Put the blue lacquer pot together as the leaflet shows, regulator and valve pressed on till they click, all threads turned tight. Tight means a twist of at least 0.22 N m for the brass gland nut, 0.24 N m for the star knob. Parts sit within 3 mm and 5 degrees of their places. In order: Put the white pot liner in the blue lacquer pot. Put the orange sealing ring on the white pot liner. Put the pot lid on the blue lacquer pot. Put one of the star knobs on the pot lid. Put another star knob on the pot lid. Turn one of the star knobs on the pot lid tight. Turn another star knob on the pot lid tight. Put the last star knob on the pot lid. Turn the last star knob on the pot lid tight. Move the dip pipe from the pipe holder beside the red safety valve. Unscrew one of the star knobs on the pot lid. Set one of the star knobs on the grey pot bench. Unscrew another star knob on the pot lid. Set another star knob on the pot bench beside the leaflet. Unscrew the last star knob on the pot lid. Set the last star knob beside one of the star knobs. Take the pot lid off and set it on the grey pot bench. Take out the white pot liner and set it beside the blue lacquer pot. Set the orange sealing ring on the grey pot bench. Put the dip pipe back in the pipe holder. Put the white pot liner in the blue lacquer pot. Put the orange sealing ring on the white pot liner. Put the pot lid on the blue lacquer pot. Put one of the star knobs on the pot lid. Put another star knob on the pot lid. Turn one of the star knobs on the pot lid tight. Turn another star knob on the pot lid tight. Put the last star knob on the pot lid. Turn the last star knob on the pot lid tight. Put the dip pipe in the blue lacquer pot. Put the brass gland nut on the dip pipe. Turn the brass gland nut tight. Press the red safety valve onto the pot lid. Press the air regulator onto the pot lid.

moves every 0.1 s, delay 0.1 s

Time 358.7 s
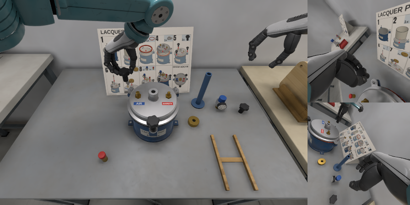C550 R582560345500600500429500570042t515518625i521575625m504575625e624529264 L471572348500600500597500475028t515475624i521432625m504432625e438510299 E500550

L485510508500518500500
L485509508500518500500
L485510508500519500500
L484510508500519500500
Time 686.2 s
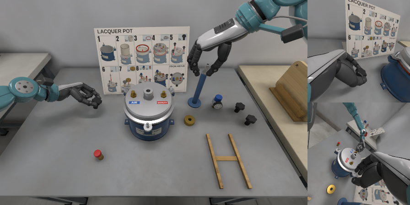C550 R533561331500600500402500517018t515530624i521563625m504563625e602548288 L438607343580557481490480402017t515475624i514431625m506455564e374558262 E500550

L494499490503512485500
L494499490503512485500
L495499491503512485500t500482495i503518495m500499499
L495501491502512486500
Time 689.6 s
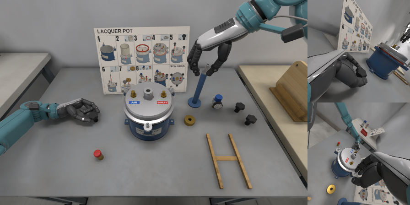C550 R533561331500600500402500517018t515530624i521563625m504563625e603548288 L434619334586526457456498410028t515482624i515424625m506455565e393581270 E500550

Lm500501507
Lm500500505
hold
hold
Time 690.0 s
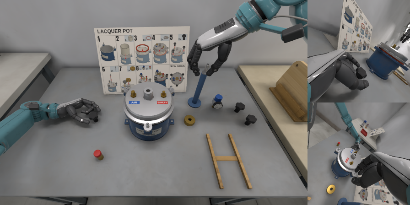C550 R533561331500600500402500517018t515530624i521563625m504563625e603548288 L434619334586526457456498410034t514487624i515420625m506457573e393581270 E500550

hold
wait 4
L498499501
L494496503
L491493505
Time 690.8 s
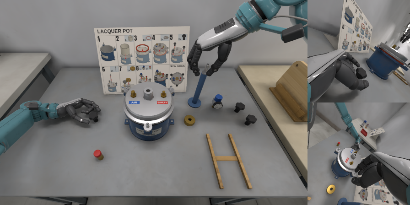C550 R533561331500600500402500517018t515530624i521563625m504563625e603548288 L432618335587526457456498410034t514487624i515420625m506456574e393580271 E500550

L491491505
L491490504
L491488504
L491483505
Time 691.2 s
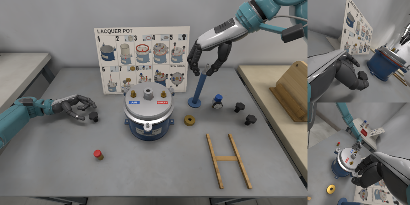C550 R533561331500600500402500517018t515530624i521563625m504563625e603548288 L429614337586526457456498410034t514487624i515420625m506456574e392578273 E500550

L491475505
L492472504
L494475502
L497482501
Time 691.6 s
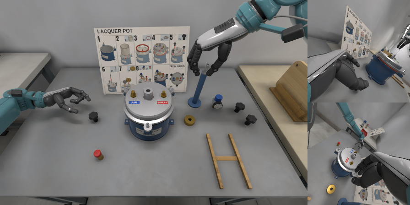C550 R533561331500600500402500517018t515530624i521563625m504563625e603548288 L426603338586526457456498410034t514487624i515420625m506456574e388574272 E500550

hold
L500498501
hold
hold
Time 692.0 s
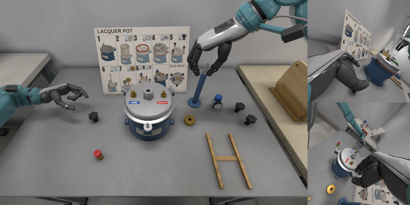C550 R533561331500600500402500517018t515530624i521563625m504563625e603548288 L425602339586526457456498410034t514487624i515420625m506456574e387573271 E500550

hold
Li500499500m500500501
Lt501506501i501492501m499499512
Lt500515501i504483501m498491532
Lt501521499i505481500m498462547
Lt500519498i505483498m498441538
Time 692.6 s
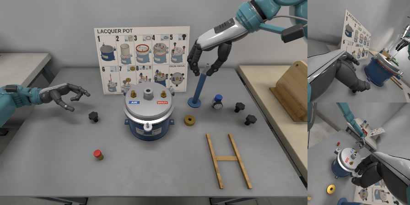C550 R533561331500600500402500517018t515530624i521563625m504563625e603548288 L425602339586526457456498410060t515500625i518404626m504447607e387573271 E500550

Lm500447519
Lm501473502
Lm500489499
hold
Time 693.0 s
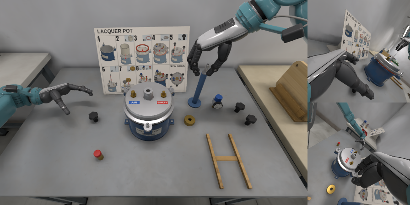C550 R533561331500600500402500517018t515530624i521563625m504563625e603548288 L425602339586526457456498410096t515512623i521395624m504396625e387573271 E500550

L500500500501500502500t500495501i500505501m500505500
L501500499502500504500t500489501i500511501m500512500
L502499498503499508500t500486501i500512501m500512500
L504499498505499512500t500487500i500511500m500512500
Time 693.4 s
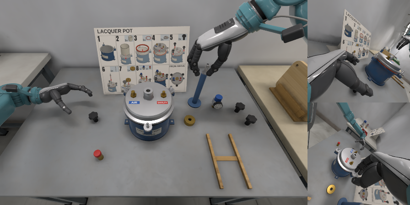C550 R533561331500600500402500517018t515530624i521563625m504563625e603548288 L426602338584535459457498410079t515500624i521406626m504406625e385572269 E500550

L505498498507499514500t500488500i500511500m500512500e482488485
L505498497507499516500t500489500i500511500m500512500
L505498497507499517500t500494500i500504500m500505500
L506499497508499516500t500495500i500504500m500504500
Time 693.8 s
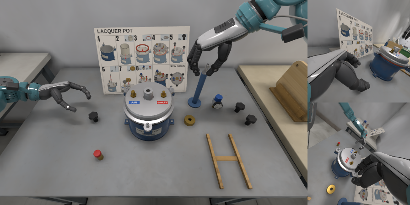C550 R533561331500600500402500517018t515530624i521563625m504563625e603548288 L428602337574557464458497409057t515489624i521417626m504418625e378567263 E500550

L506499498508498516500i500501500m500501500
L506499497507498517500t501492499i500506499m500503499
L506498497507499517500t501500500i501500500m500501500
L506499497507499517500t500501500i500501500
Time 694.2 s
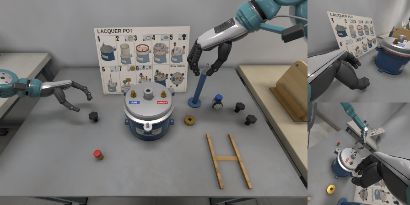C550 R533561331500600500402500517018t515530624i521563625m504563625e602548288 L430602337560575472460497408049t516484624i521421625m504420625e373562259 E500550

L506499498507499516500i500499500
L506500497507499516500
L506500497507499517500
L507500496507499517500
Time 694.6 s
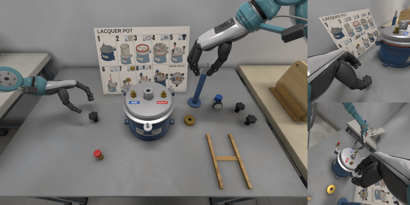C550 R533561331500600500402500517018t515530624i521563625m504563625e602548288 L432603336537591482463497407052t515487624i521420625m504419625e371557258 E500550

L507500497508499516500
L507500497508499516500
L507500497507499517500
L507501497507499517500
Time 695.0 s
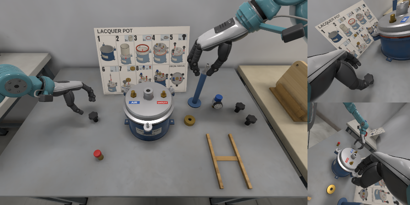C550 R533561331500600500402500517018t515530624i521563625m504563625e603548288 L434603335518598492465499406052t515487624i521420625m504419625e371556259 E500550

L506503498507499515500e504500508
L504508498505499511500
L503511499503500507500
L502516499501500503500
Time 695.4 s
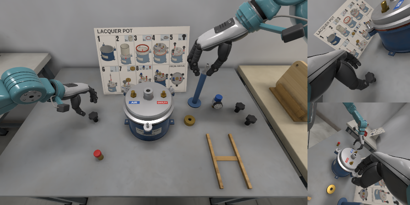C550 R533561331500600500402500517018t515530624i521563625m504563625e602548288 L435606334501600500466500406052t515487624i521420625m504419625e373557261 E500550

L500514500
hold
hold
hold
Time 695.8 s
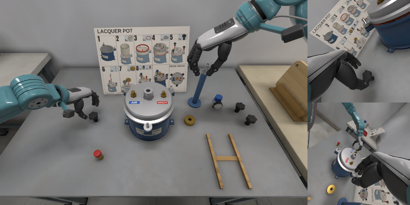C550 R533561331500600500402500517018t515530624i521563625m504563625e602548288 L435610334500600500466500406052t515487624i521420625m504419625e373558261 E500550

hold
L500500500
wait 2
L500505500t500495500i500505500m500505500
L500510499i500503500m500502500
L501514499t500498500i500501500m500502500
L500514500t500498500i500501500m500501500
L500514499t500492499i500506499m500504499
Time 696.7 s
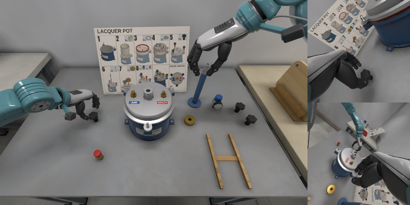C550 R533561331500600500402500517018t515530624i521563625m504563625e603548288 L435614334500600500466500406046t515483624i521422625m504422625e374560261 E500550

L500512499t500499500i500501500m500501500
L500508499t500492499i500505499m500503499
L500503500t500503501i500499501m500500501
hold
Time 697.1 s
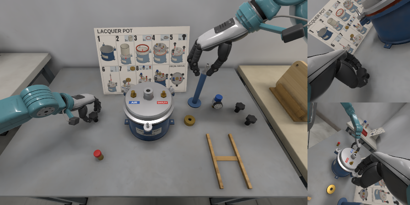C550 R533561331500600500402500517018t515530624i521563625m504563625e603548288 L435618334500600500466500406037t515478624i521427625m504425625e374562261 E500550

hold
Lt500502500
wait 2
Lt500494500i500506500m500506500
hold
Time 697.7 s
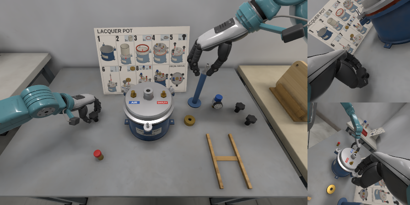C550 R533561331500600500402500517018t515530624i521563625m504563625e603548288 L435618334500600500466500406040t515481625i521426626m504426626e374562261 E500550

Li500506500m500506500
Lt500495500i500506500m500506500
Lt500500499i500501500m500506500
Lt500498499i500503499m500502499
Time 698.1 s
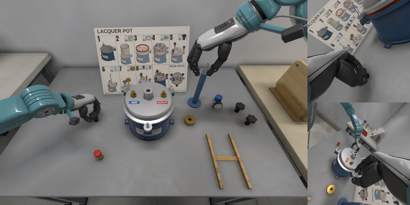C550 R533561331500600500402500517018t515530624i521563625m504563625e602548288 L435618334500600500466500406031t515477625i521431626m504433626e374562261 E500550

Lt500491498i500506498m500502498
Lt501483497i500510498m500503498
Lt502480495i500512497m500505498
hold
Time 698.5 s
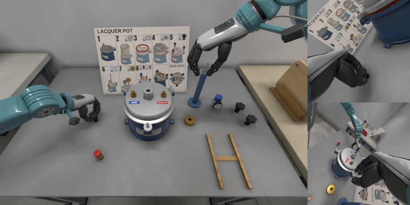C550 R533561331500600500402500517018t515530624i521563625m504563625e602548288 L435618334500600500466500406029t515476624i521432626m504433625e374562261 E500550

L500495500m500506498
L500486500i499513496
L503477501500499501500
L507471502
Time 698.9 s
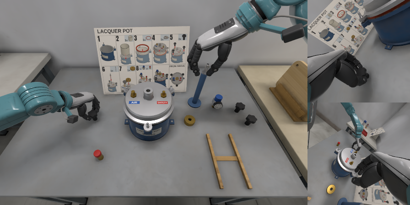C550 R533561331500600500402500517018t515530624i521563625m504563625e603548288 L436613334500600500466500406028t515476624i521432625m504433625e374560261 E500550

L515466506500498500500
L525463509500497500500
L533461511500496500500e521496533
L537460513500495500500e526493538
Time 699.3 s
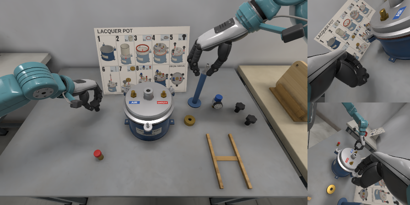C550 R533561331500600500402500517018t515530624i521563625m504563625e603548288 L445598337500600500470500404028t515476624i521432625m504433625e379559271 E500550

L538460513500495500500
L538460513500495500500
L537460513500495500500
L536462513500495500500
